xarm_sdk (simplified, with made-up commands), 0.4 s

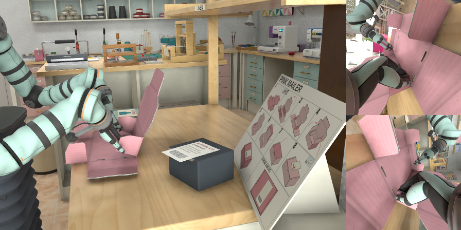R 463 -102 812, 50 0 -87, 0 100 0, 1, tips 12 30 104, 17 43 104, 3 44 104. L 464 110 812, 50 0 -86, 0 100 0, 1, tips 12 -31 105, 17 -44 106, 7 -45 104. Base. Camera 458 -1001 1142, 17 95 -26, 98 -18 -3
right.set_servo_cartesian([462.9, -101.8, 812.0, -179.7, 30.1, -179.8])
right.set_gripper_position(10)
right.move_thumb(11.8, 29.9, 104.0)
right.move_index(17.3, 42.9, 104.2)
right.move_middle(3.4, 43.8, 104.3)
left.set_servo_cartesian([464.0, 110.0, 812.0, -179.8, 30.1, -180.0])
left.set_gripper_position(7)
left.move_thumb(12.1, -31.2, 104.8)
left.move_index(17.0, -44.2, 105.7)
left.move_middle(6.7, -44.7, 104.4)
base.move(0.0, 0.0, 0.0)

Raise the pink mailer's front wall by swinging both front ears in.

right.set_servo_cartesian([463.3, -101.7, 810.9, -179.7, 29.8, -179.9])
right.set_gripper_position(204)
right.move_thumb(12.4, 21.3, 104.3)
right.move_index(17.2, 55.5, 104.7)
right.move_middle(3.2, 56.1, 104.7)
left.set_servo_cartesian([464.2, 110.2, 810.8, -179.8, 29.9, -180.0])
left.set_gripper_position(200)
left.move_thumb(12.2, -21.6, 104.7)
left.move_index(17.3, -56.5, 105.5)
left.move_middle(6.7, -55.8, 105.4)
base.move(0.0, -0.1, 0.0)
